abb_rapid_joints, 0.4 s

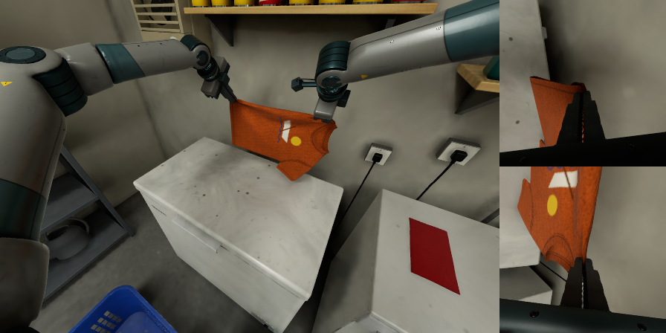R joints 128 21 -124 100 -102 70 9, 751 -161 359, 64 -24 -73, 68 -25 68, 4. L joints 110 33 -106 73 91 -50 -65, 882 199 358, 64 -24 -73, 69 -24 68, 3. Torso joints 747. Base. Head 9 40. Camera 141 13 631, 75 11 -65, 15 -99 0
T_ROB_R: MoveAbsJ [128.4,21.2,-124.3,100.1,-102.4,69.6,8.9], vmax, fine, tool0;
T_ROB_R: g_MoveTo 3.6;
T_ROB_L: MoveAbsJ [110.4,32.6,-105.7,73.3,91.1,-50.0,-65.2], vmax, fine, tool0;
T_ROB_L: g_MoveTo 3.4;
Set_torso [746.9];
Set_base [0.0,0.0,0.0];
Set_head [8.6,40.1];

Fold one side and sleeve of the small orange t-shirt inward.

T_ROB_R: MoveAbsJ [128.9,20.9,-124.6,100.4,-104.2,70.0,10.1], vmax, fine, tool0;
T_ROB_R: g_MoveTo 2.0;
T_ROB_L: MoveAbsJ [110.3,33.0,-105.1,73.3,90.3,-48.6,-65.2], vmax, fine, tool0;
T_ROB_L: g_MoveTo 2.0;
Set_head [8.7,40.0];
